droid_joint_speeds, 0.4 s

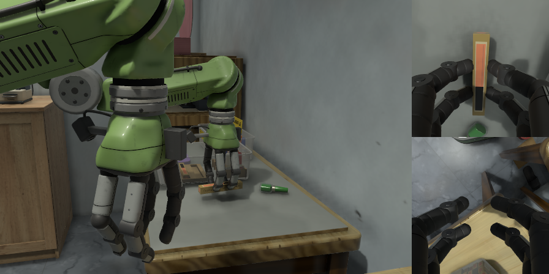R joints -24 -40 86 62 128 137 72, 389 -58 134, -1 0 -100, 17 99 0, 24, tips 18 -20 147, 18 20 147, -18 20 146, -18 -20 146. L joints 25 -24 58 68 44 -126 -37, 409 349 48, 1 0 -100, -55 83 0, 13, tips 18 14 146, 18 -15 146, -18 -15 146, -18 13 146. Torso joints 697. Base. Camera 533 -370 337, -21 95 -23, 97 22 1

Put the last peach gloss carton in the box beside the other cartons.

[0.00, 0.00, 0.00, 0.00, 0.00, 0.00, 0.00, 0.81, 0.000, 0.000, 0.000, 0.000, 0.000, 0.000, 0.000, 0.000, 0.000, 0.000, 0.000, 0.000, 0.18, -0.25, 0.66, -0.09, 0.38, -0.57, 0.68, 1.00, 0.000, 0.000, 0.000, 0.000, 0.000, 0.000, 0.000, 0.000, 0.000, 0.000, 0.000, 0.000, 0.000, 0.000, 0.000, 0.000]
